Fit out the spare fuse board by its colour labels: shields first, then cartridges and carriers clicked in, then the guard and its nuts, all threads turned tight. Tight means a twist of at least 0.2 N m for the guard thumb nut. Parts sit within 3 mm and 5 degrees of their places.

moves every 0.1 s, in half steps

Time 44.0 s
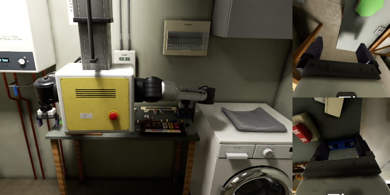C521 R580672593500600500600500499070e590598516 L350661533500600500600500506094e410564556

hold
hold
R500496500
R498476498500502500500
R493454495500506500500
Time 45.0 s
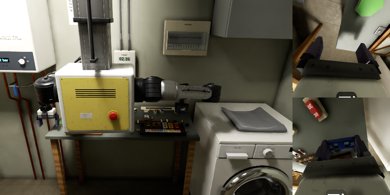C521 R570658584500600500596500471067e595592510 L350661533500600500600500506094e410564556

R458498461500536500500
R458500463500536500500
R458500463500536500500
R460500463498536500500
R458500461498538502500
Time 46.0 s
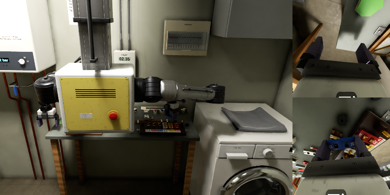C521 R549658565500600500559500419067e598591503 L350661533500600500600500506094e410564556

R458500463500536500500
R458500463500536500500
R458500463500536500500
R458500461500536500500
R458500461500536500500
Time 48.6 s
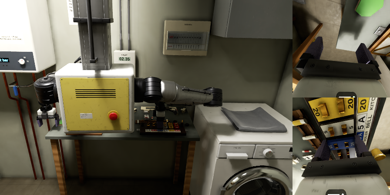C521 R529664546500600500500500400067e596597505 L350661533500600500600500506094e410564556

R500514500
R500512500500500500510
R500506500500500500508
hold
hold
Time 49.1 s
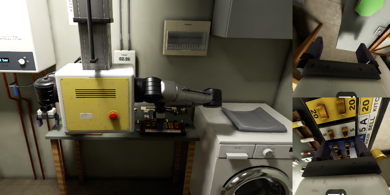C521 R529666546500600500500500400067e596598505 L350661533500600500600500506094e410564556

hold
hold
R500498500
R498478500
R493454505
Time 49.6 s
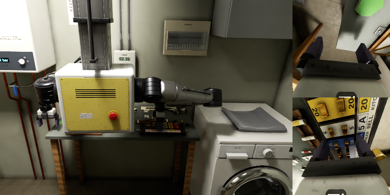C521 R528663546500600500500500400075e596597505 L350661533500600500600500506094e410564556

R474446523500506500500
R449454540500510500503
R427472557500514500500
R420490562500516500500
R419500565500516500500
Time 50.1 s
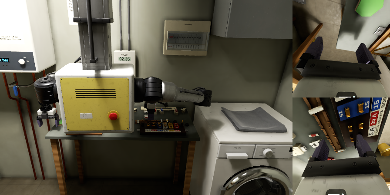C521 R515655557500600500491500400078e587602519 L350661533500600500600500506094e410564556

R420500562500516500500
R418500563500516500500
R419500565502516500500
R421502564502516500500
R420504562500516500500e418510561
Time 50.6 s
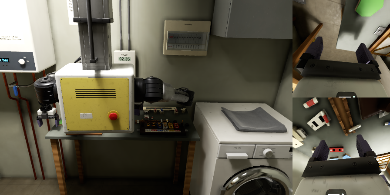C521 R490655576500600500474500403078e566610539 L350661533500600500600500506094e410564556

R420508562500516500500
R422516562502516500500
R435530551502514500500
R452542538500510500500
R476546521
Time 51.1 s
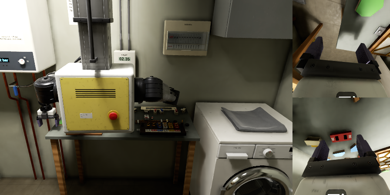C521 R473662589500600499463499407078e545614549 L350661533500600500600500506094e410564556

R491540508
R500524500502500500500
hold
hold
R500500502
R500502500
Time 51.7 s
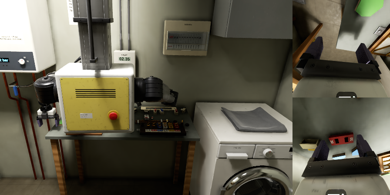C521 R473667589500600500462500407078e543616549 L350661533500600500600500506094e410564556

R500512500
R498522498
R498526498
R500520498
R500510500
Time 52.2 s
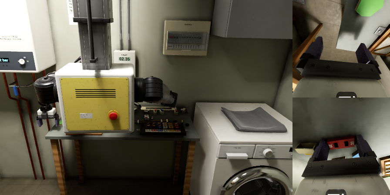C521 R472671589500600500462500407078e543618548 L350661533500600500600500506094e410564556

hold
hold
R500500500500500500485
hold
hold
hold
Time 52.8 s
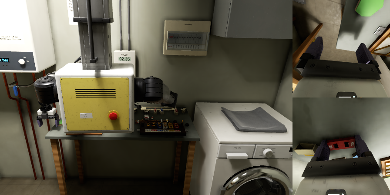C521 R472672589500600500462500407070e542618548 L350661533500600500600500506094e410564556

hold
hold
R500496500
R502474500
R504448497
R514426487500496500500
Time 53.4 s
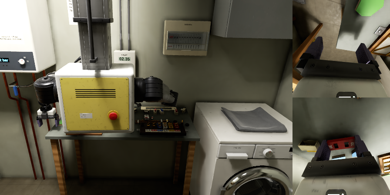C521 R473666589500600500463500407067e544616549 L350661533500600500600500506094e410564556

R528414474500492500500
R547424456500490500500
R562442443498486500500
R573464433498482500500
R576482428498482500500
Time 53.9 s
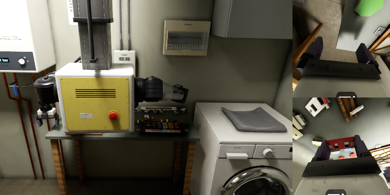C521 R486649577500600501473501404067e561608544 L350661533500600500600500506094e409564556

R577494424498482500500
R577500424498480500500
R579504426498480498500
R578508428500482498500
R576516428500482500500
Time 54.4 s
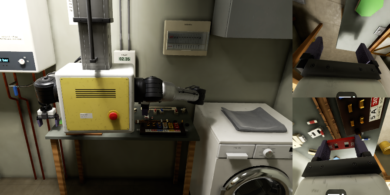C521 R507648557500600501490501400067e582603526 L350661533500600500600500506094e409564556

R570524431498484500500
R553536449498488500500
R533544469500492500500
R514542487500496500500
R505534495
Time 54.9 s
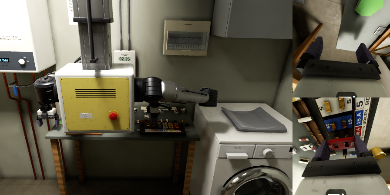C521 R519658546500600500500500400067e592600511 L350661533500600500600500506094e409564556

R502520498
hold
hold
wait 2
R500502502500498500500
R500506502
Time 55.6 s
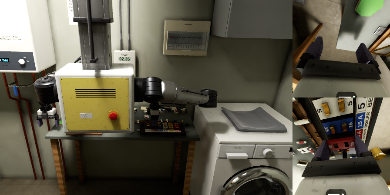C521 R519661546500600500501500400067e592601511 L350661533500600500600500506094e410564556

R500510500
R500512498
R500514500
hold
hold
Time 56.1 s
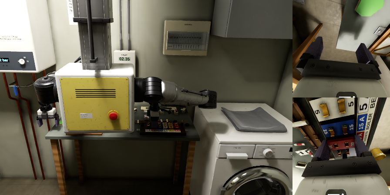C521 R519663546500600500501500400067e592602511 L350661533500600500600500506094e410564556

R500500500
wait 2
R500506500
R500512500
R500514500
R500512500500500500510
R500508500500500500508
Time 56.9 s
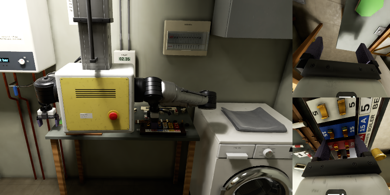C521 R519666546500600500501500400067e591604511 L350661533500600500600500506094e410564556

hold
hold
R500496500
R498476502500498500500
R497456507500492500472
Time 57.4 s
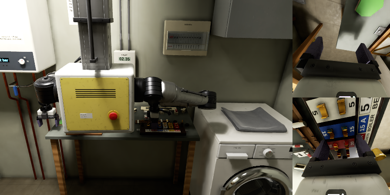C521 R519664546500600500502500400075e591603511 L350661533500600500600500506094e410564556

R495458515500480500500
R493472526500470500500
R490486531500466500500
R488494531500464500500
R490498531500462500500
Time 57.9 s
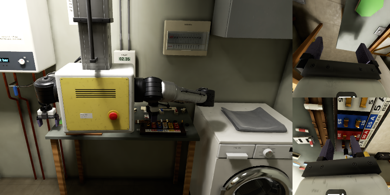C521 R517658552500600500528500404047e589602516 L350661533500600500600500506094e410564556

R490500531500462500500
R490500531500464500500
R490500531500464500500
R492500530500464500500e485494525
R489500529500464500500
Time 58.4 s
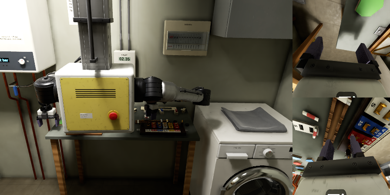C521 R514658560500600500559500419047e585602522 L350661533500600500600500506094e410564556

R489500529500464500500
R490500531500464500500
R490500531500464500500
R490500531500464500500
R490500531500464500500
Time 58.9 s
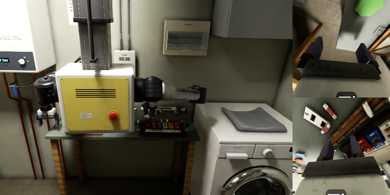C521 R511658568500600500581500441047e581602528 L350661533500600500600500506094e410564556

R492500530500464500500
R489500529500464500500
R489500529500464500500
R489506529500464500500
R491516528500466500500
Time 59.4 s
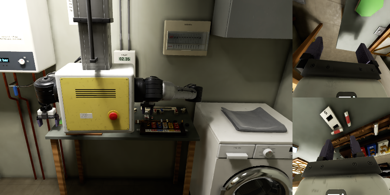C521 R508658576500600500597500474047e577602533 L350661533500600500600500506094e410564556

R494528520500476500500
R496532511500486500500
R499522504
hold
hold
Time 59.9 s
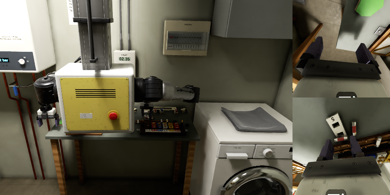C521 R507664579500600500599500487047e574604535 L350661533500600500600500506094e410564556

hold
R500510500500498500500
R498520500
R498520500
R498514500
